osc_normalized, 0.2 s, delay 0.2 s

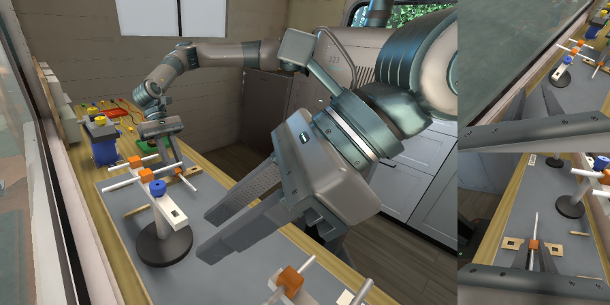R 593 -253 44, 5 65 -76, 100 -5 2, 23. L 755 119 222, 44 -47 -77, -73 -69 0, 43. Base. Camera 872 259 436, -61 -62 -49, -73 68 5

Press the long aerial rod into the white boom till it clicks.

[0.008, 0.038, 0.078, 0.004, 0.007, -0.049, 1.00, 0.000, 0.000, 0.000, 0.000, 0.000, 0.000, 0.33, 0.000, 0.000, 0.000]
